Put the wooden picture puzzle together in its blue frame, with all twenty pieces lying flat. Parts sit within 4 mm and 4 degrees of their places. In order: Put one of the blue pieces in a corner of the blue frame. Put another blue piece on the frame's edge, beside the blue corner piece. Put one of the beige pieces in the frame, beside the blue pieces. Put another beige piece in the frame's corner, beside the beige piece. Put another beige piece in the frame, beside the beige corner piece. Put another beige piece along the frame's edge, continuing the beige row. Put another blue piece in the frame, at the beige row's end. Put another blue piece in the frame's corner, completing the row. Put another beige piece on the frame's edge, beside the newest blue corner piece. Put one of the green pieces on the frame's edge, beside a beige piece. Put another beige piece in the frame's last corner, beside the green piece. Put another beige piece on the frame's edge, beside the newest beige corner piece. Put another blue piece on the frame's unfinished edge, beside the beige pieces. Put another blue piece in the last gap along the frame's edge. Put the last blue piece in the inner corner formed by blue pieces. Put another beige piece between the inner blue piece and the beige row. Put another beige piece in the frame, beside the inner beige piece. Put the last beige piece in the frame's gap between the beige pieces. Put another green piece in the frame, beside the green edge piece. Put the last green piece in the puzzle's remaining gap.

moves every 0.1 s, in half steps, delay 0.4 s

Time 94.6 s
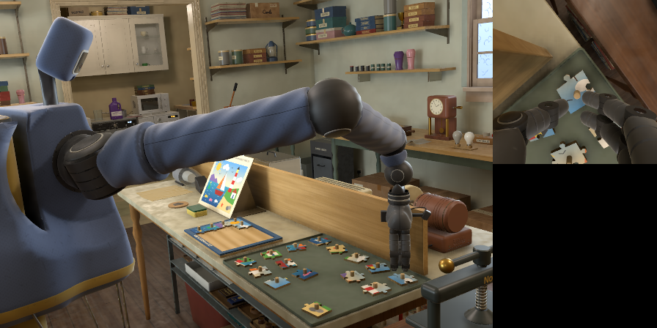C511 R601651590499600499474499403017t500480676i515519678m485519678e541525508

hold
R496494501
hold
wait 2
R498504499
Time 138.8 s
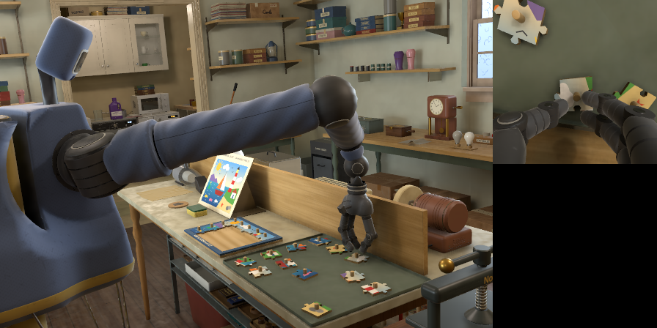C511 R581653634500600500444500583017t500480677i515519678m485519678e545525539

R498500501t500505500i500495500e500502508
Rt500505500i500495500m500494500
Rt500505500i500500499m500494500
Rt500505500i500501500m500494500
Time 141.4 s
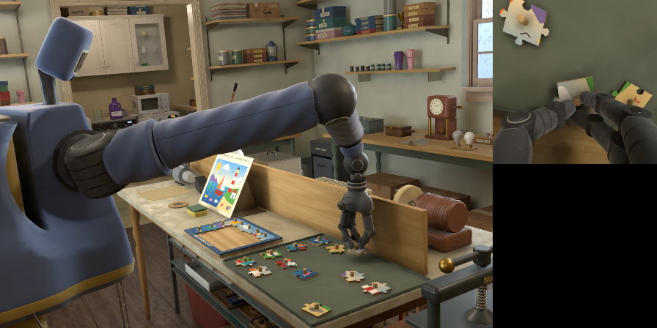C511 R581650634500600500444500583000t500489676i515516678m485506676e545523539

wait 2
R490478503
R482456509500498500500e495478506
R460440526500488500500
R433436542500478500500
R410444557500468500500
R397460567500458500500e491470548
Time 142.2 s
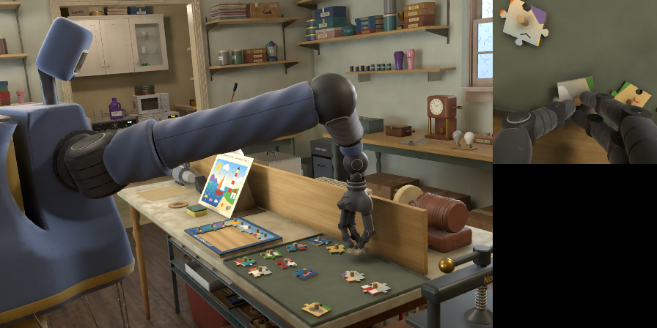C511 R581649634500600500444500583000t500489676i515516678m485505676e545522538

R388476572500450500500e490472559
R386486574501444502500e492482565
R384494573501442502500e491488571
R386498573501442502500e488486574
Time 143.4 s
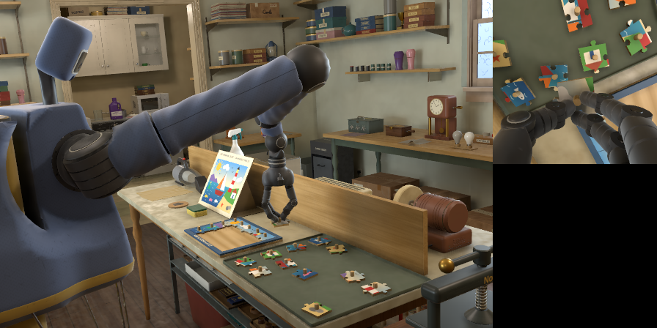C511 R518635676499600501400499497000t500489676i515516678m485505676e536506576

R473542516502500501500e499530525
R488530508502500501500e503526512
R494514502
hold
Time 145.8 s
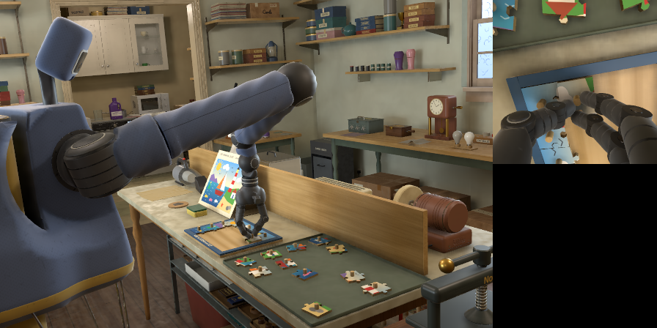C511 R496653691497600502403497475000t500489676i515516678m485505676e531516599

hold
hold
R498502499
R498504499t500502499i500496498
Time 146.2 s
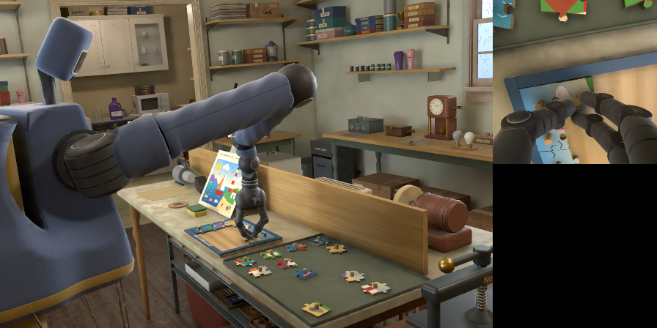C511 R495655691497600502403497475000t500489676i515516678m485505676e531517599

Rt500501500i500498500
R498506499t500499500i500501500m500501500
Rt500497500i500502500m500503500
R498502499t500496500i500504500m500504500
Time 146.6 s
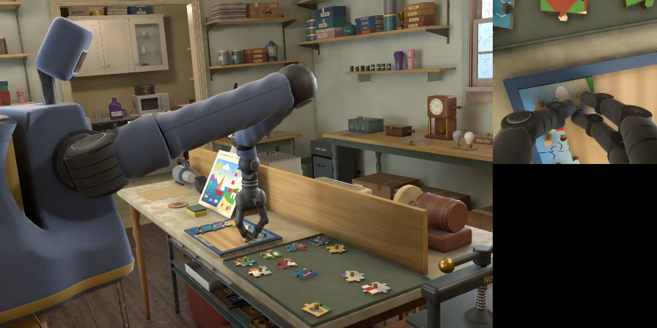C511 R496655691497600502403497475000t500489676i515516678m485505676e531518600

R498498499t500494501i500505500m500505500
R498490499t500490501i500508500m500509501
R498474499499500498500t500490501m500509501
R500454494t500495500i500500501m500507501
R509436473499494498500t500499500i500496500m500504501e502456464
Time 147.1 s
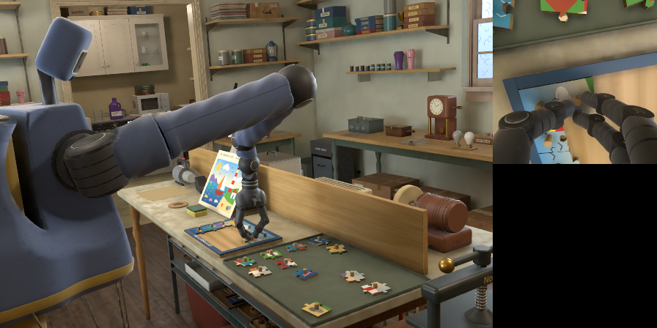C511 R496655691497600502403497475003t500488675i515518678m485508676e531518600

R519430444499488498500t500501500i500495500e508448440
R532442418498482499500e515454416
R540464399498480499500e522470402
R541494399498480501500e523490406
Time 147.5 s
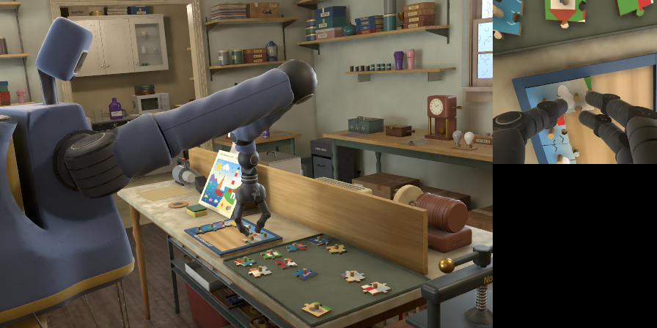C511 R496648690498600502403498474019t500478676i515523678m485517677e531514598

R536520408498482501500
R528540430498488499500
R516546456498492499500
R508542477498496499500
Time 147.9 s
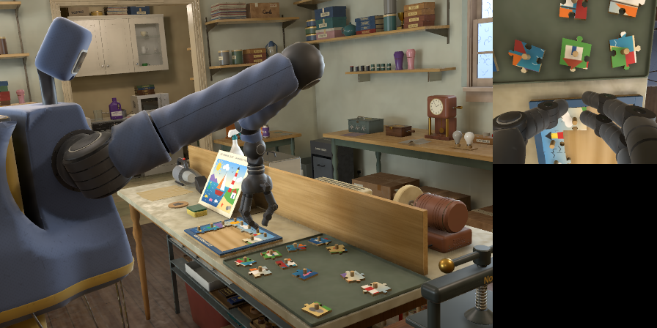C511 R504638671499600501408500462017t500479676i515519678m485518678e534504580

R502532491
R497516497
hold
hold
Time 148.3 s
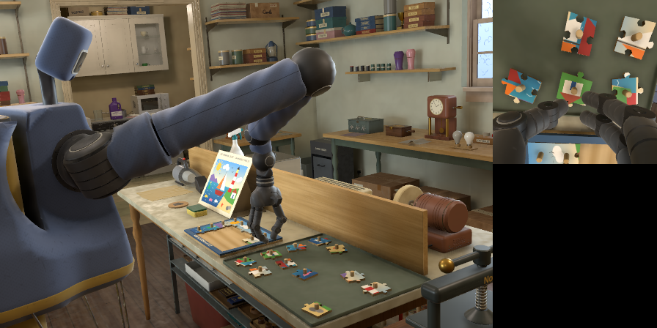C511 R510647657499600500412499453017t500479676i515519678m485518678e539508567

hold
hold
hold
hold
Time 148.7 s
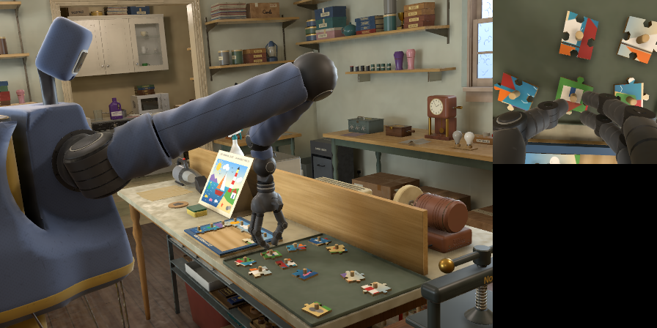C511 R510651656499600500411499453017t500479676i515519678m485518678e540511567

R496496501
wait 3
R500500508
R504502513
R501506510e498502513
R499508502e497502511
R498512499e502512506
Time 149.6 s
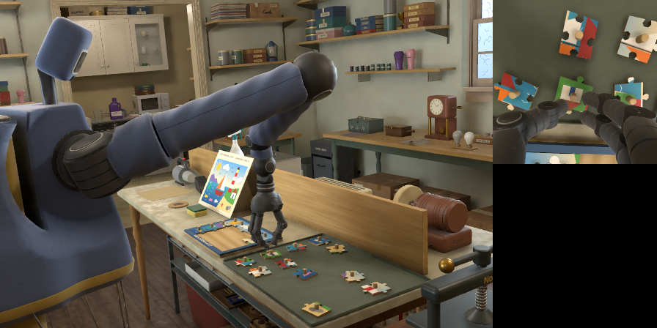C511 R510651656499600500411499453017t500479676i515519678m485518678e540511567

R498516499e504518505
R498516501e504518505
R496512501e503514503
R496506501e502510501
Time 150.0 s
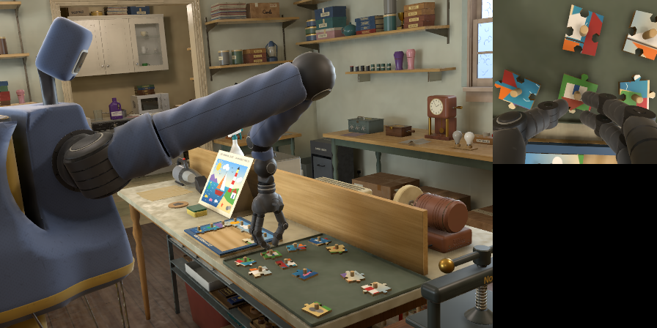C511 R511652658499600499411499454017t500479676i515519678m485518678e539511569

R498502501t500503500i500496500m500496500e502510501
R498500501t500504500m500495500e502508499
Rt500504500i500495500m500495500e502508501
Rt500504500i500501500m500495500
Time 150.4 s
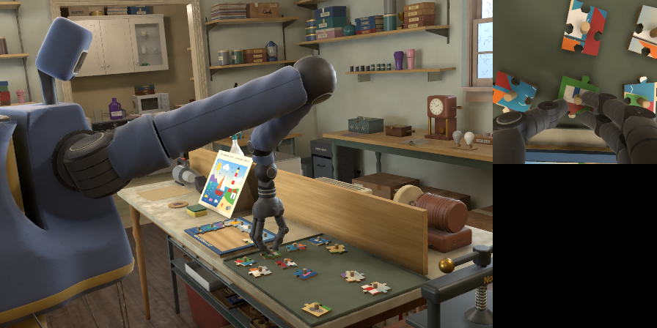C511 R511656658499600500411499454017t500479676i515519678m485518678e540513570

Rt500504500i500501500m500495500
Rt500504500m500495500
Rt500504500m500495500
Rt500504500
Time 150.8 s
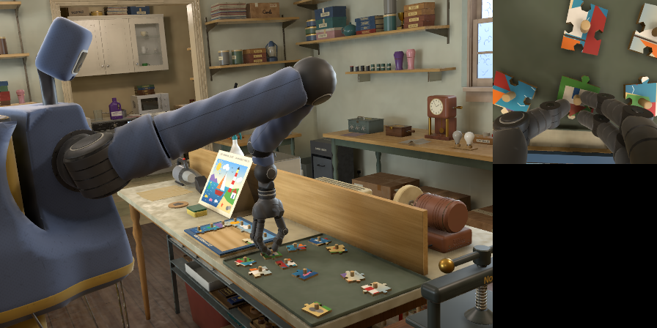C511 R511657658499600500411499453010t500483676i515517678m485514678e540514571

Rt500504500
Rt500501500i500498500
Rt500502499i500496499m500497499
Rt500502498i500495498m500497498
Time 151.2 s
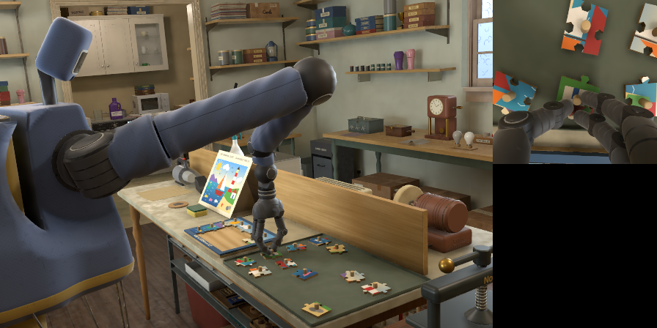C511 R511657658500600500411499453003t500487676i515517678m485509678e540514571

Rt500504498i500494498m500496498
R498494501
R498488501
R498480499i500496499
R496474499
R496472501
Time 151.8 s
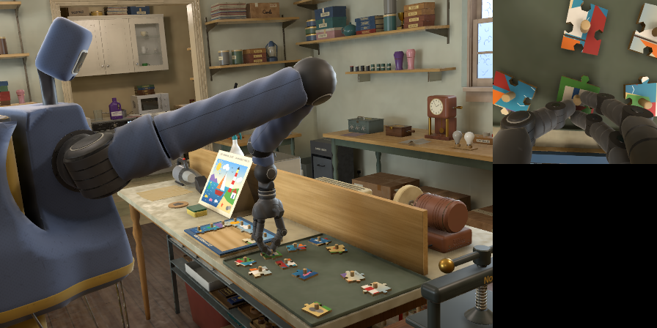C511 R511657658499600500411499453000t500490676i515517678m485504677e540514571

R498476501
R498482499498500499500
R498488499
hold
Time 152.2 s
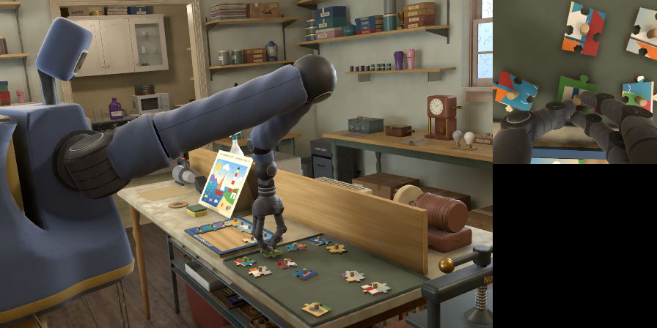C511 R511654658499600500411499453000t500490676i515516678m485504677e539512569

hold
R498498501t500502499m500500501
Rt500501500i500497499
R496494501
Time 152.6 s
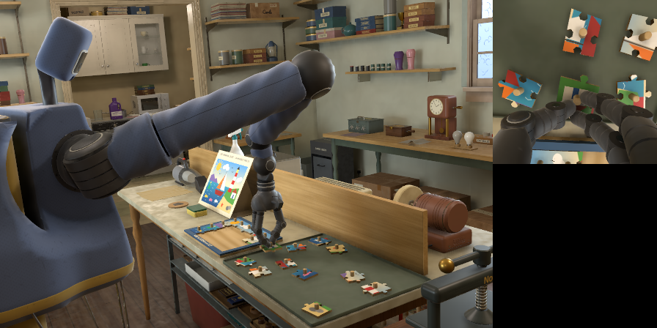C511 R511650658500600499412499453000t500490676i515516678m485504677e539509569

R495480504500504500500
R490462507500512500500t500502499
R477452521500532500500
R466450535500552500500e490486524
R460460541500562500500e490492532
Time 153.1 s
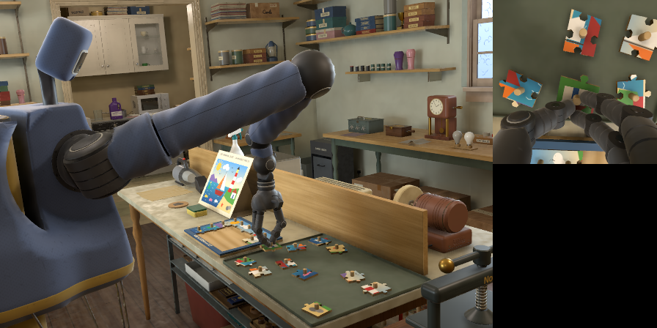C511 R510649658500600499411499454000t500489676i515516678m485504678e539509569

R458472541500566500500e493504535
R458486541500568500500t500503499i500496499m500499499e495514539
R460496541500568500500t500504499e495516541
R459504539500568500500m500498499
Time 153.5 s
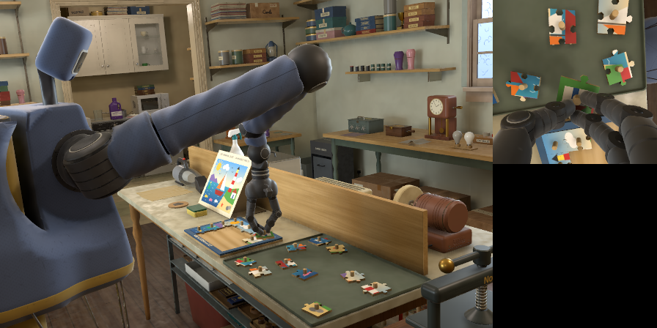C511 R505639664499600500402499482000t500489676i515516678m485504678e537505571

R457510539500568500500
R457522539500568500500i500495498
R457532539502566499500e494542552
R462542534502550499500t500504498
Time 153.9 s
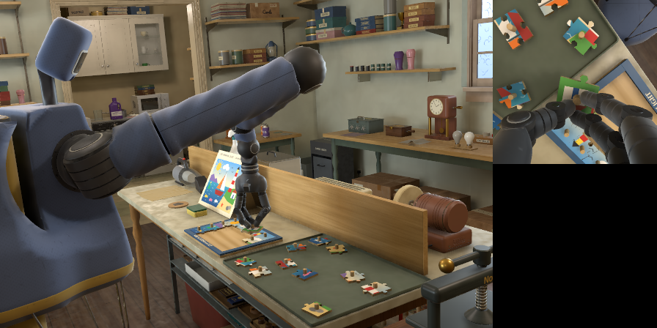C511 R497637673499600500406499533000t500490676i515516678m485504677e535507580

R472546525502532499500
R483542513500516500500
R491530505t500503499i500496499
R496512501m500499500
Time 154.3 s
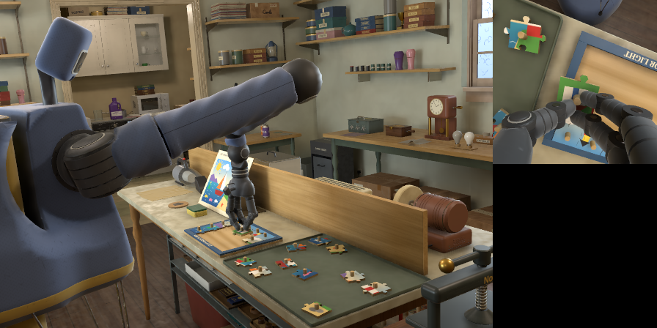C511 R488643681500600501433499574000t500490676i515516678m485504677e534514591

R498502499502500499500t500502499
hold
hold
Ri500497499
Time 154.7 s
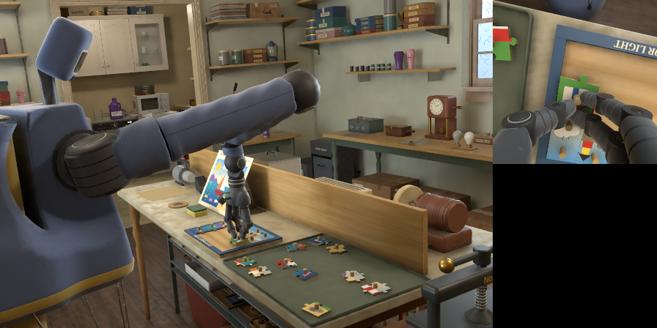C511 R485652684500600500441500581000t500490676i515516678m485504677e533521598

R498500501500502500500
R499502498
hold
R498502499
R496502499
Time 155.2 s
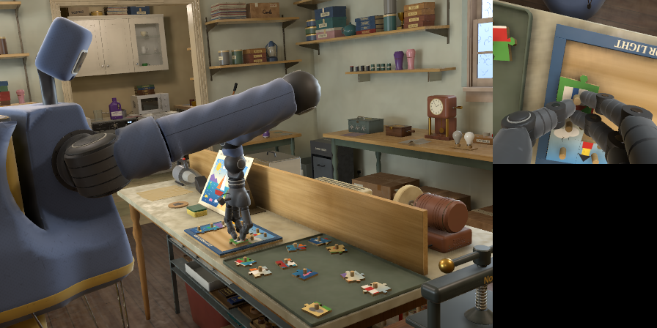C511 R485652684500600501441499581000t500489676i515516678m485504678e534522597

R496504501
R498504501
R498504501
R498504501
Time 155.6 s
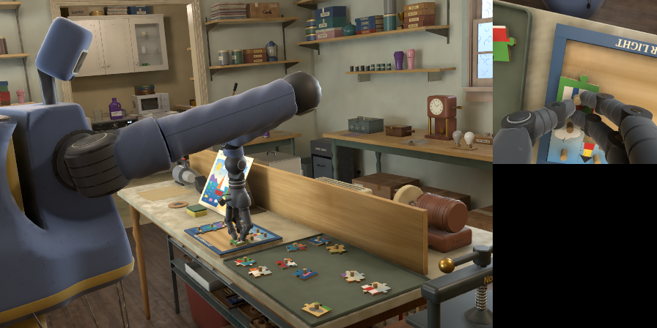C511 R485653683500600501442499581000t500489676i515516678m485504678e534523597

R498504499
R498502499
hold
hold
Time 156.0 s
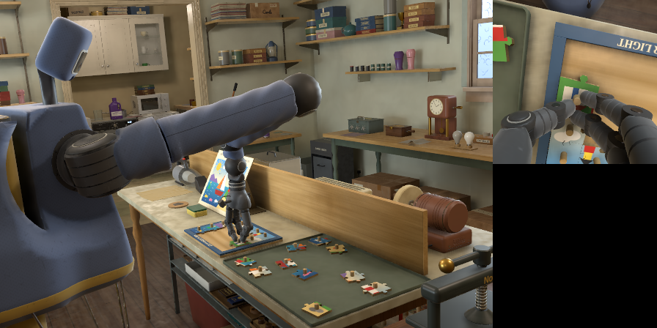C511 R485654684500600501442499581000t500489676i515516678m485504678e534524597

R496502501
R496504501t500502499
Rt500501500i500499500m500500499
R498506501t500499500i500501500m500501500
R498504501t500498500i500503500m500503500
R498502501t500496500i500504500m500504500e500500500
R498498501t500495500i500506500m500505500
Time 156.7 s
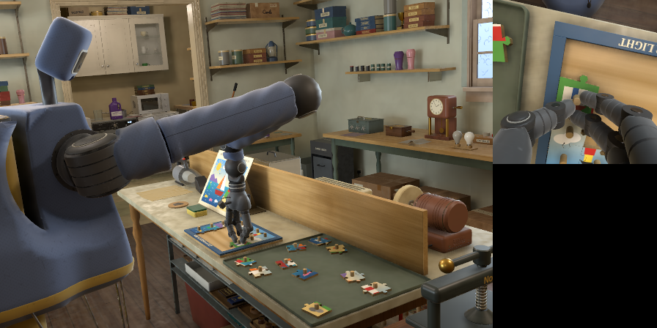C511 R485655683500600501442499581000t500489676i515516678m485504677e534525597

R498490499t500490501i500509501m500512501
R497474497t500490502i500509501m500511501
R500456492t500495501i500502500
R511440468t500499500i500496500m500504500
R522432440t500501500i500493500e516456425
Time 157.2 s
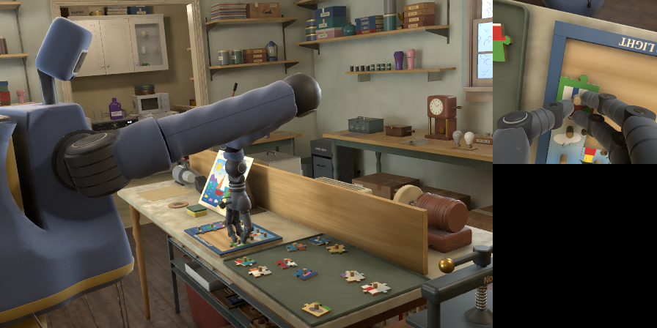C511 R485655683500600501442499581006t500485676i515520678m485509677e534524598

R533436413e521454398
R541448397500498500500
R544462387
R546476385498498501500e521492369
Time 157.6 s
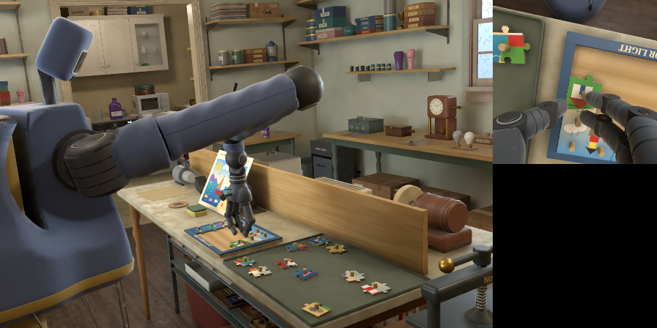C511 R488645678500600501442499581019t500479677i515523678m485518678e535519592

R548486384e514494367
R547492382498498499500
R547494382498498499500
R547494380498498501500e495518360
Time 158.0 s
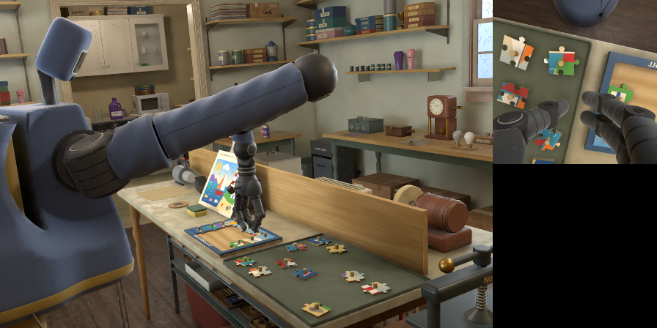C511 R497635655500600502441498581017t500479677i515519678m485519678e540511566

R547494380498496501500e488520356
R547494380e480526358
R547496382498498499500e474530358
R545496383e466534366
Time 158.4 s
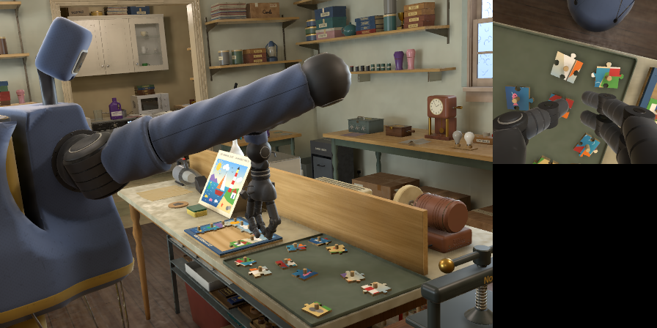C511 R508634629500600502440498580017t500479677i515519678m485519678e542512536

R547498382498498499500e458542362
R548504384e454552368
R548514384498498499500e449560375
R548522384e444562385
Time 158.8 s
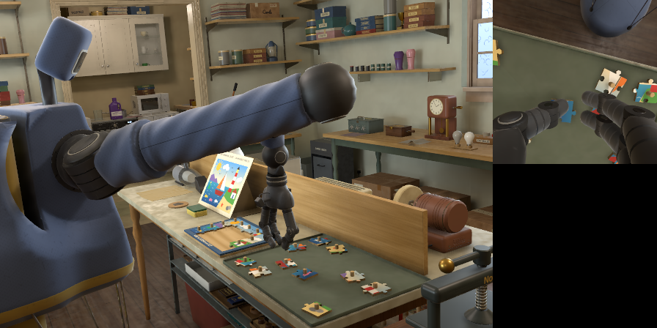C511 R519633602500600502438498578017t500479677i515519678m485519678e538517503

R545532395
R538540408
R529544429498500499500
R519546451
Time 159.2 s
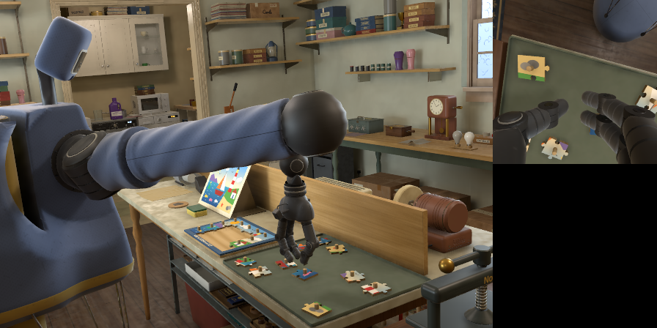C511 R529635576499600502437498577017t500479677i515519678m485519678e527528473

R511540472
R504530486
R501514496
hold
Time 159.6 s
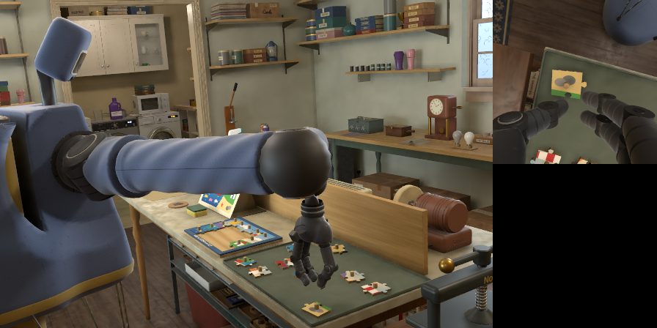C511 R537645558499600502437498577017t500479677i515519678m485519678e516541455

hold
hold
hold
R495500497500498500500
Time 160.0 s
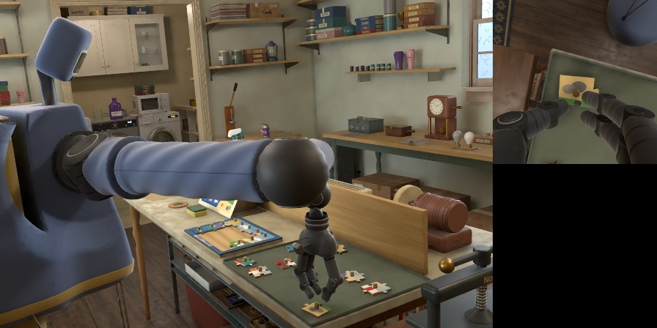C511 R538651555499600501437499577017t500479677i515519678m485519678e515544452

R493502496
R493504498
R496506499
R496512501
R498516501
